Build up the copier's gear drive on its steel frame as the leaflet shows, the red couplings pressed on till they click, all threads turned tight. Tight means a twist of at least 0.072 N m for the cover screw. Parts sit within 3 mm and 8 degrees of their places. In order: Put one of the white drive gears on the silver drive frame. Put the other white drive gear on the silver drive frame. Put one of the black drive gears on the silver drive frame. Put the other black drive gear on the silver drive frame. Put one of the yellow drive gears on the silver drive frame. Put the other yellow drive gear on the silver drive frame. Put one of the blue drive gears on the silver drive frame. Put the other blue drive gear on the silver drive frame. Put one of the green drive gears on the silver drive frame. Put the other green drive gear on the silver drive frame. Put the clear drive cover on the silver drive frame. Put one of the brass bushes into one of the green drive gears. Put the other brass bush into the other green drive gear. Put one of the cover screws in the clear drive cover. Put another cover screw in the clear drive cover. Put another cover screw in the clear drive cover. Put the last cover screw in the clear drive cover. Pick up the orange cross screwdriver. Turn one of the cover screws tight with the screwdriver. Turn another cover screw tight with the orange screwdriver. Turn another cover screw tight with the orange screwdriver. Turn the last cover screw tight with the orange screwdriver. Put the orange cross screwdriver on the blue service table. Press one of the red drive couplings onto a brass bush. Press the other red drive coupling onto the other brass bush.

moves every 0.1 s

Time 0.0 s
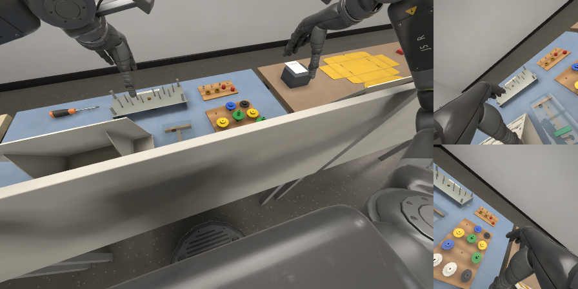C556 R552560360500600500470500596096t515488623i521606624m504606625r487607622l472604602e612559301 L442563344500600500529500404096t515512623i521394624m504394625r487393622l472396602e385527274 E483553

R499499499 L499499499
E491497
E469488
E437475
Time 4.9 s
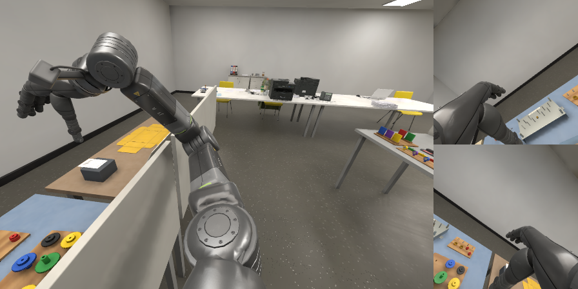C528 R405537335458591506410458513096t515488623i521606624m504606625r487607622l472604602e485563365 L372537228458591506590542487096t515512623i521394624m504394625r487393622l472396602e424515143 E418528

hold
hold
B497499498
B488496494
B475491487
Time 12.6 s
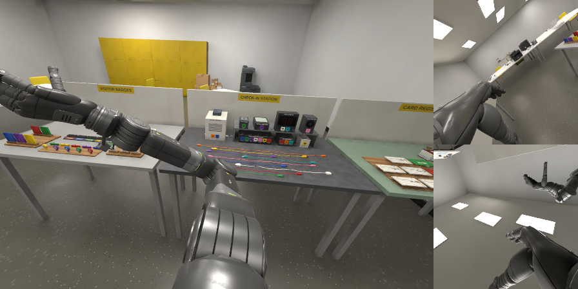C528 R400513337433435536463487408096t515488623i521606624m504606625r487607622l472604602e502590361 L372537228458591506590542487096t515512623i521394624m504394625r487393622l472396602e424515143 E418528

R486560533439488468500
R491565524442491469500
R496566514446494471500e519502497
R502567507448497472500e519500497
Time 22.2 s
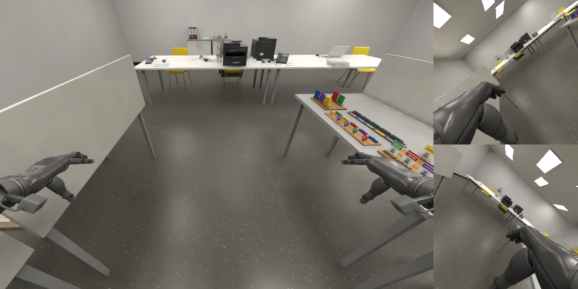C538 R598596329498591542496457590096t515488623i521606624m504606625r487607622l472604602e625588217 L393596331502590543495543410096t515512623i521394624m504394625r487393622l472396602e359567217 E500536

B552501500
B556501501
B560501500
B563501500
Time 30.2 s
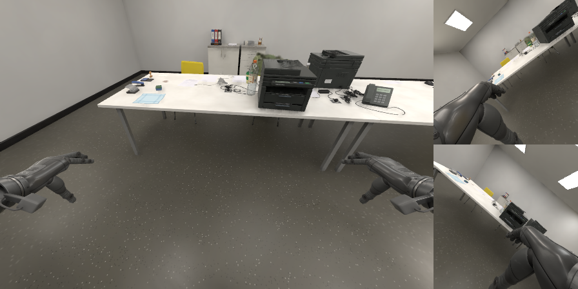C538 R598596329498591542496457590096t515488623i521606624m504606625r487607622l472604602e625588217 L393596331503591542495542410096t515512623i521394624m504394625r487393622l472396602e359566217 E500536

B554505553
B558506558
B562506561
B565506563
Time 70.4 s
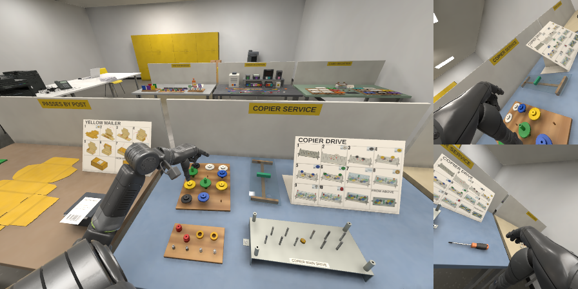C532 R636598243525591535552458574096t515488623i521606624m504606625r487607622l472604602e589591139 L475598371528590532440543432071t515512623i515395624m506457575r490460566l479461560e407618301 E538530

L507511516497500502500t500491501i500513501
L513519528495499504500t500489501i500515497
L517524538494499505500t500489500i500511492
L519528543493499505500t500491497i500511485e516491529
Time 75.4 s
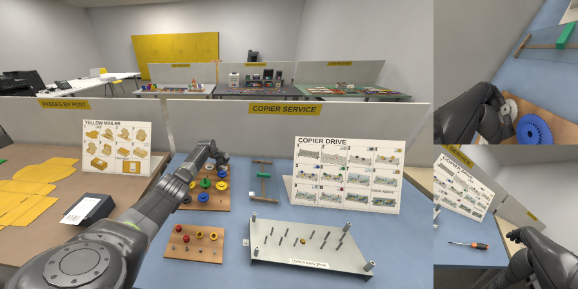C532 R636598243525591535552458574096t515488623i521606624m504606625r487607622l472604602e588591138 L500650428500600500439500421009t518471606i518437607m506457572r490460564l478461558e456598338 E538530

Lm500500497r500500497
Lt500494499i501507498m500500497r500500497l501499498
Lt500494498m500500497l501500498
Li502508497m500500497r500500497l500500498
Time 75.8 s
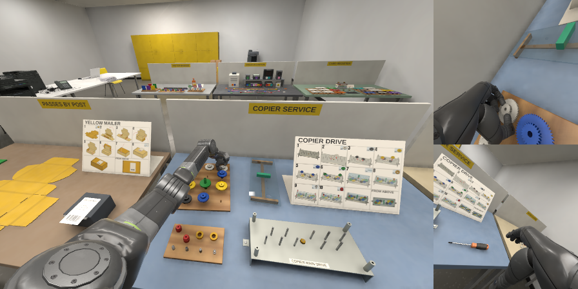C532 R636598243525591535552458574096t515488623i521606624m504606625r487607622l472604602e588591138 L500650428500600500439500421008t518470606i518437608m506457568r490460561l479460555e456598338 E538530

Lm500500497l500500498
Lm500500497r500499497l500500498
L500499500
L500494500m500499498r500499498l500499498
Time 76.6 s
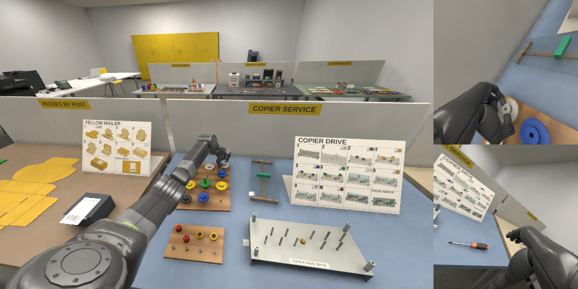C532 R636598243524591535552458574096t515488623i521606624m504606625r487607622l472604602e589591138 L502641426500600500439500421009t518470606i519437608m506455563r490458557l478459551e454599338 E538530

L523485465
L529490457500499500500
L532492454
L532492453500499500500
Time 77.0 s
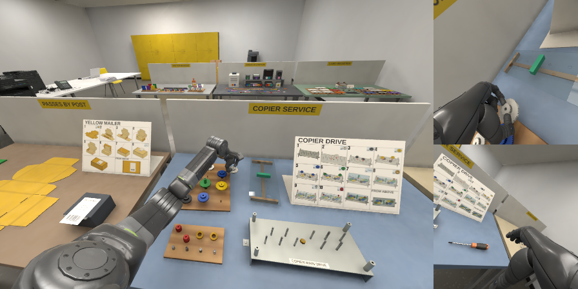C532 R636598243524591535552458574096t515488623i521606624m504606625r487607622l472604602e589591139 L514637408500600501440501420009t518470606i519437608m506455562r490458556l478458551e450608333 E538530

L533493452499499500500
L532492453499499500500
L533492453
L532493454500499500500
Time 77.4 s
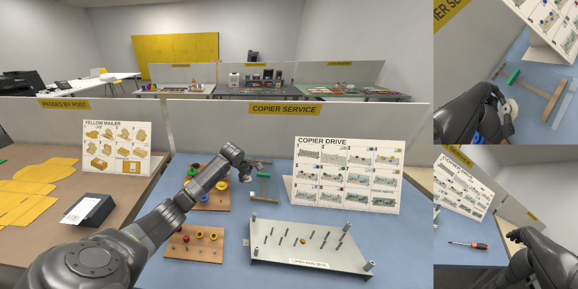C532 R636598243524591535552458574096t515488623i521606624m504606625r487607622l472604602e588591139 L527634389500600501441500419009t518470606i519437608m506455562r490458556l478458551e453614327 E538530

L532493454
L532493453499499500500
L532492453499499500500
L532492454
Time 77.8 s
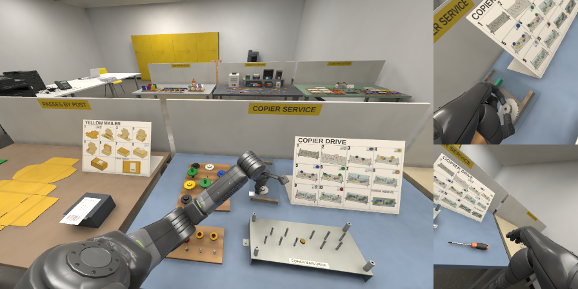C532 R636598243524591535552458574096t515488623i521606624m504606625r487607622l472604602e588591139 L540631369500600500443500418009t518470606i519437608m506455562r490458556l478458551e461619323 E538530

L531492454500499500500
L532492454500499500500
L532493453500499500500
L531492454500499500500e525495497
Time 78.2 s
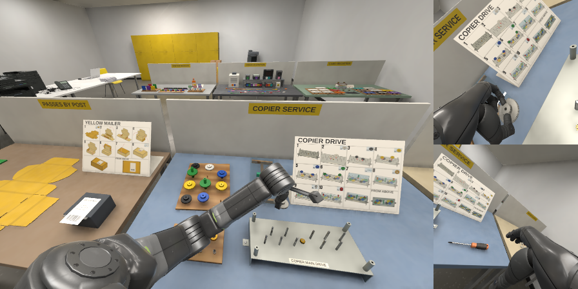C532 R636598244524591535552458574096t515488623i521606624m504606625r487607622l472604602e588591139 L553628350500600501444501417009t518470606i519437608m506455562r490458556l478458551e472621317 E538530

L531492453499499500500e521486508
L531493455499499500500e522480512
L530494456499499500500e526478510
L525495464500499500500e523481506
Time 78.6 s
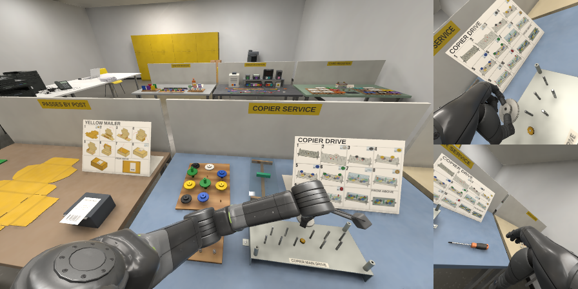C532 R636598244524591535552458574096t515488623i521606624m504606625r487607622l472604602e588590139 L566626331500600500445500416009t518470606i519437608m506455562r490458556l478458551e481614320 E538530

L518498473e518485504
L509502486e509491503
L502505496e501495504
L499504501e498495505
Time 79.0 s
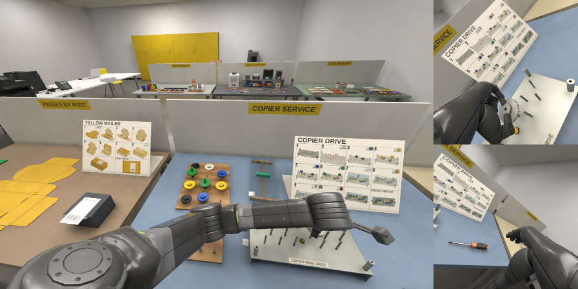C532 R636598244524591535552458574096t515488623i521606624m504606625r487607622l472604602e588590139 L570627326500600501446500416009t518470606i519437608m506455562r490458556l478458551e485610322 E538530

L499502501e499495505
Le500497503
hold
hold
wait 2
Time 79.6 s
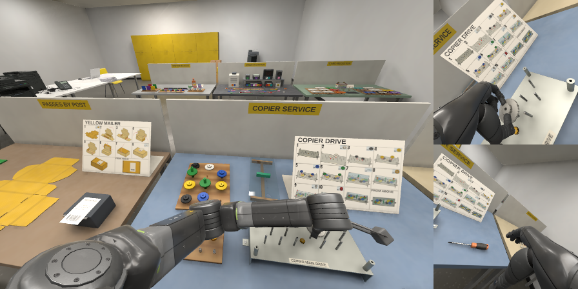C532 R636598244524591535552458574096t515488623i521606624m504606625r487607622l472604602e588590139 L570627326500600500445500416009t518470606i519437608m506455562r490458556l478458551e485608324 E538530

hold
hold
L498499501
hold
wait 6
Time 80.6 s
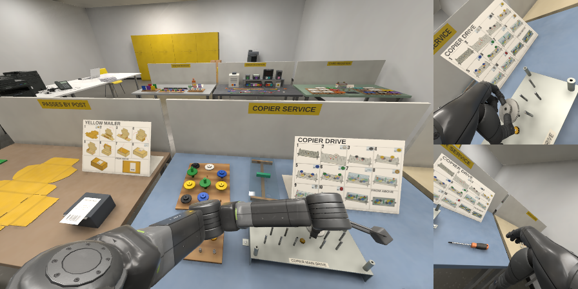C532 R636598244524591535552458574096t515488623i521606624m504606625r487607622l472604602e588590139 L569627326500600500445500416009t518470606i519437608m506455562r490458556l478458551e484608324 E538530

L498500499500499500500e500496503
L498501499e499494505
L498502500e498494506
L499504500e499497504
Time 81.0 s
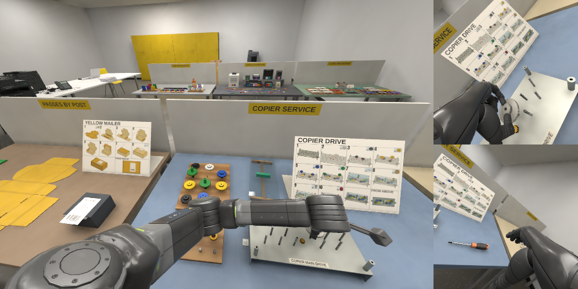C532 R636598244524591535552458574096t515488623i521606624m504606625r487607622l472604602e588590139 L569628326500600500446500416009t518470606i519437608m506455562r490458556l478458551e484607326 E538530

L499504500
L499503500
L499501501
hold
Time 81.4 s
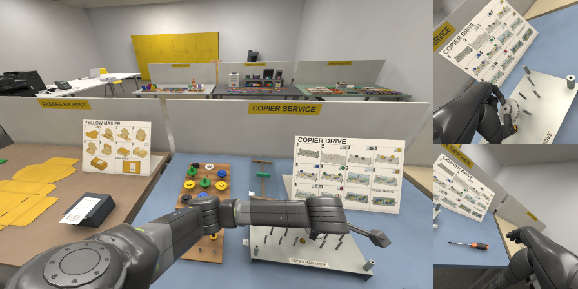C532 R636598244524591535552458574096t515488623i521606624m504606625r487607622l472604602e588590139 L569629326500600500446500416009t518470606i519437608m506455562r490458556l478458551e483607326 E538530

hold
hold
L499506500
L499514500
L499519501
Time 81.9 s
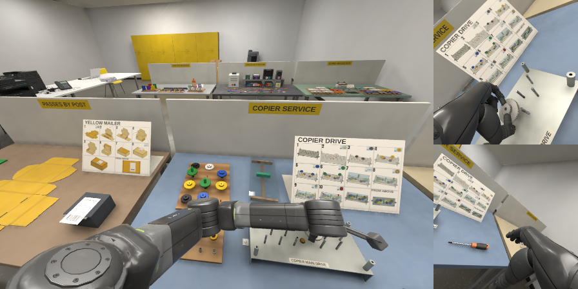C532 R636598244524591535552458574096t515488623i521606624m504606625r487607622l472604602e588590139 L569633325500600500446500416009t518470606i519437608m506455562r490458556l478458551e482608325 E538530

L499518501
L499515500
L500511500
L500506501
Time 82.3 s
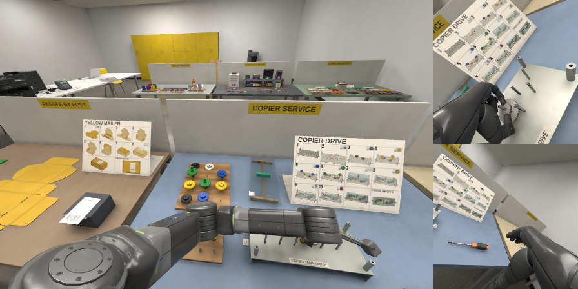C532 R636598244524591535552458574096t515488623i521606624m504606625r487607622l472604602e588590139 L569639325500600500446500416009t518470606i519437608m506455562r490458556l478458551e481610324 E538530

L499503501t501496498i500506498r500499499
Lt500498499i500502499r500499500
Lt500501500i500499500r500501500
Lt499502500r500501500
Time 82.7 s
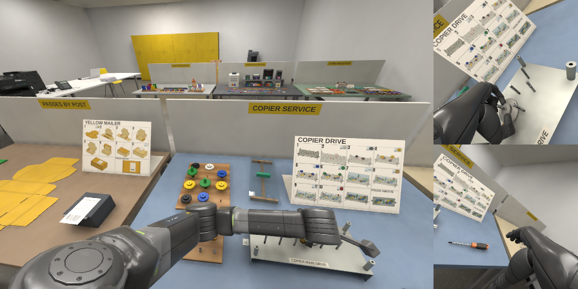C532 R636598244524591535552458574096t515488623i521606624m504606625r487607622l472604602e588590139 L569639326500600500446500416011t518471607i518436608m506455562r490458556l478458551e481611324 E538530

Lt499502500i500498500
Lt499503500i500498500
Lt500504500i500497500
Lt500502500
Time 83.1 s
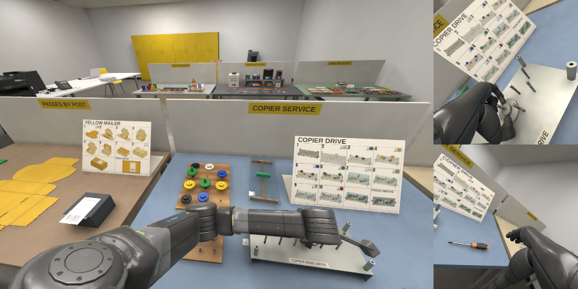C532 R636598244524591535552458574096t515488623i521606624m504606625r487607622l472604602e588590139 L569639326500600500446500416016t517475607i518433608m506455562r490458556l478458551e481611324 E538530

hold
Lt500499500
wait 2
L500494500
L500487500
L500476500i500499500m500501503r500501502l500501502
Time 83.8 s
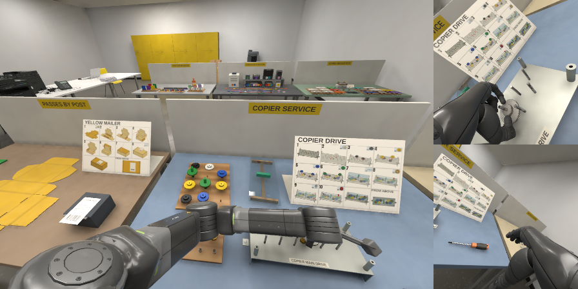C532 R636598244524591535552458574096t515488623i521606624m504606625r487607622l472604602e588590139 L569637325500600500446500416016t517474607i518433608m506455562r490458556l478458551e481610324 E538530

L498470502t500502500i499497500m500502507r500501506l500501503
L492472509m500501508r500501505l501503504e499487510
L484480518m500501507l501501505e488489513
L474492531m500500505r500500502e474494515
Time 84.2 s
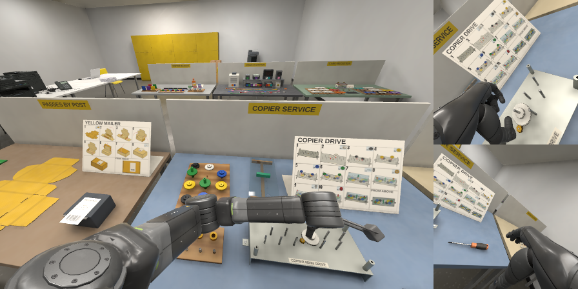C532 R636598244524591535552458574096t515488623i521606624m504606625r487607622l472604602e588590139 L566627329500600500446500416018t517476607i517430608m506457571r490460562l479461556e480606328 E538530

L467501539499499500500r500500502l500500503e464498515
L463505543r500500502
L463505543t499500500r500500502l500500502
L464506543500499500500m500500501r500500502
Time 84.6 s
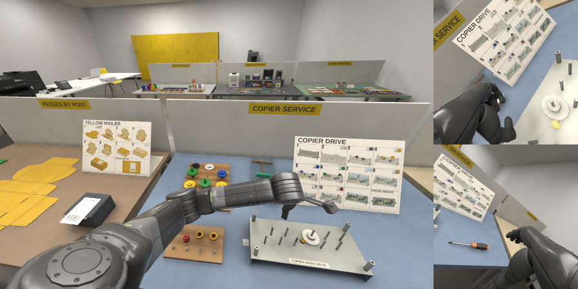C532 R636598244524591535552458574096t515488623i521606624m504606625r487607622l472604602e588591139 L553628345500600500447500415018t517476607i517430608m506457574r490460564l478461559e465605333 E538530

L463506544r500500502
L463506544500499500500
L463505544e462490506
L463505543500499500500
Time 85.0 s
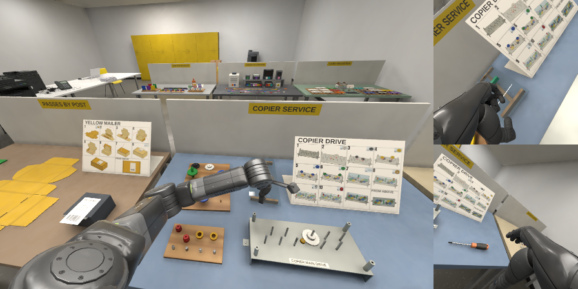C532 R636598243524591535552458574096t515488623i521606624m504606625r487607622l472604602e588591139 L538631363500600499448499415018t517476607i517430608m506457574r490460566l478461560e449603336 E538530

L463505544
L463506544500499500500
L463506544500499500500
L463505544
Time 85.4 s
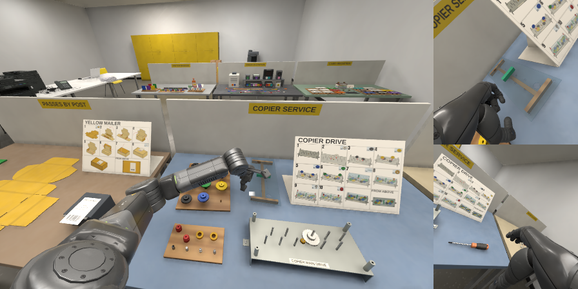C532 R636598243524591535552458574096t515488623i521606624m504606625r487607622l472604602e588591139 L523633381500600499449499414018t517476607i517430608m506457574r490460566l478461560e437599336 E538530

L463505544500499500500
L463505543500498500500
L463506543e486489501
L464506543
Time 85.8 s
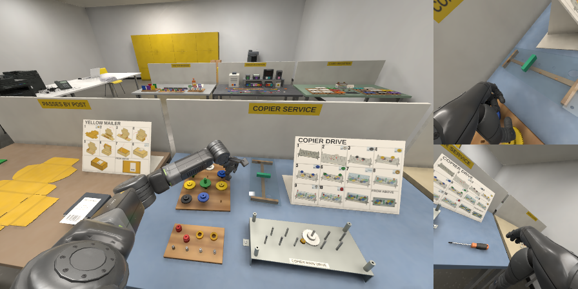C532 R636598243525591535552458574096t515488623i521606624m504606625r487607622l472604602e589591139 L509636399500600499450499413018t517476607i517430608m506457574r490460566l478461560e430595337 E538530

L463505544501499500500
L464505543
L464505543
L464505544500499499500
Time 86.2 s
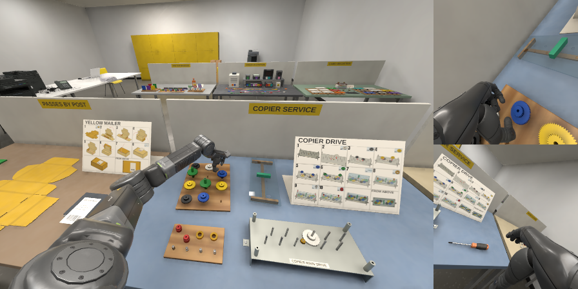C532 R636598243525591535552458574096t515488623i521606624m504606625r487607622l472604602e589591139 L494638417500600499451499413018t517476607i517430608m506457574r490460566l478461560e430592338 E538530

L466505541
L472507532501499500500
L481508522501499501500
L490508512
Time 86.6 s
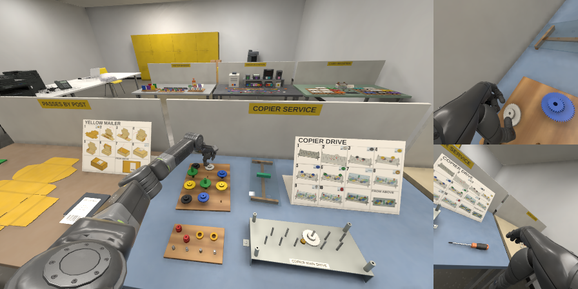C532 R636598243525591535552458574096t515488623i521606624m504606625r487607622l472604602e589591138 L482641430500600499452499412018t517476607i517430608m506457574r490460566l478461560e436590340 E538530

L497505504
L500504500
hold
hold
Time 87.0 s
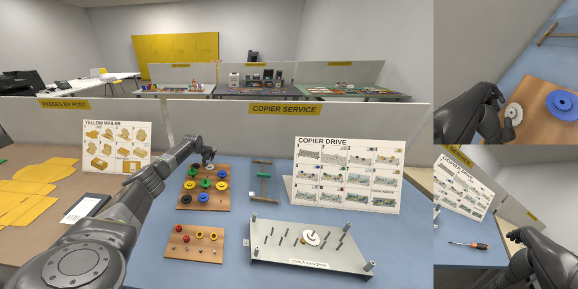C532 R636598243525591535552458574096t515488623i521606624m504606625r487607622l472604602e589591138 L481643432500600499453499412018t517476607i517430608m506457574r490460566l478461560e437590341 E538530

hold
hold
hold
hold
L501500499
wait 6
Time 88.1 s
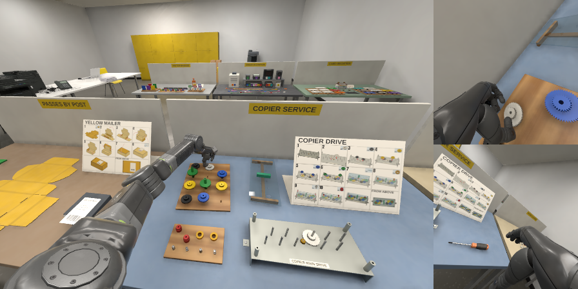C532 R636598243525591535552458574096t515488623i521606624m504606625r487607622l472604602e589591138 L482643431500600500453499412018t517476607i517430608m506457574r490460566l478461560e437591340 E538530

L499503499
L499507499
L499511500
L500511500
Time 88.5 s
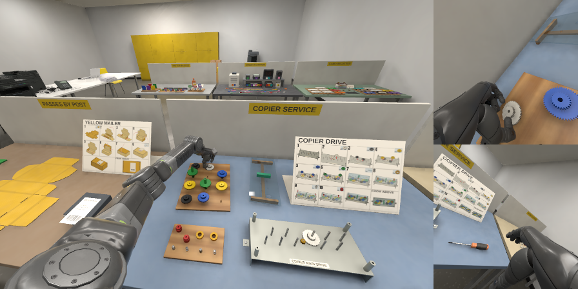C532 R636598243525591535552458574096t515488623i521606624m504606625r487607622l472604602e589591138 L481646431500600500453499412018t517476607i517430608m506457574r490460566l478461560e438592340 E538530

L500510500
L500506500
L500503500
L500501500
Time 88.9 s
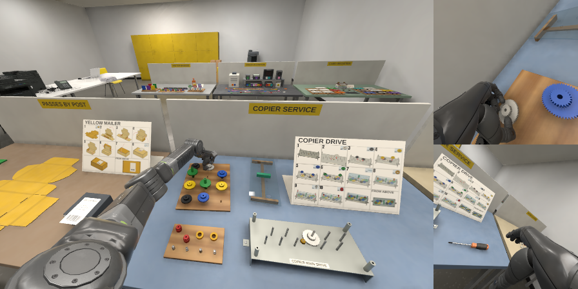C532 R636598243525591535552458574096t515488623i521606624m504606625r487607622l472604602e589591138 L481649431500600500453499412018t517476607i517430608m506457574r490460566l478461560e439593340 E538530

hold
hold
Lt501497500i500503500
Lt501495500i500506500
hold
